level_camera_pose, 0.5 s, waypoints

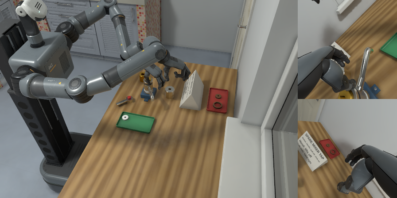R 96 786 950, 1 100 -3, 99 -1 12, 60, tips 17 8 123, 27 85 124, 6 85 125, -13 40 67. L -9 954 1101, 0 100 0, -89 0 46, 50, tips 18 -19 123, 27 -85 125, 6 -85 125, -13 -40 66. Base. Camera 1077, -3 70 72, 100 4 0
R524696487501600497599499512060t500500500i500500500m500500500r500500500 L498739525500600500411500546050t500500500i500500500m500500500r500500500 B500500500

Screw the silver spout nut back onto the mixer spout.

R524696489502600497599499512060 L490739536500600500411500545061t499511501i500499500r500500499 B500500501
